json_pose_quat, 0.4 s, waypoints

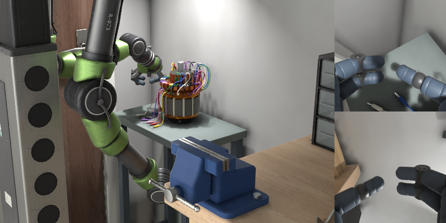R 391 -283 -1, 100 7 0, -7 100 1, 14, tips 0 -16 130, 12 15 131, -12 15 131. L 502 338 109, 28 61 -74, 84 -53 -11, 14, tips 0 16 130, 12 -15 131, -12 -15 131. Base. Camera -619 -1354 672, 55 77 -32, 81 -59 -1
{"right": {"position": [0.391, -0.283, -0.001], "rotation": [0.706, -0.022, 0.707, 0.025], "gripper": 0.014, "thumb": [0.000, -0.016, 0.130], "index": [0.012, 0.015, 0.131], "middle": [-0.012, 0.015, 0.131]}, "left": {"position": [0.502, 0.338, 0.109], "rotation": [0.218, -0.827, -0.432, -0.286], "gripper": 0.014, "thumb": [0.000, 0.016, 0.130], "index": [0.012, -0.015, 0.131], "middle": [-0.012, -0.015, 0.131]}, "base": [0.000, 0.000, 0.000]}

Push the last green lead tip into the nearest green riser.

{"left": {"position": [0.524, 0.322, 0.071], "rotation": [0.118, -0.792, -0.592, -0.091], "thumb": [0.000, 0.017, 0.129], "middle": [-0.012, -0.016, 0.131]}}
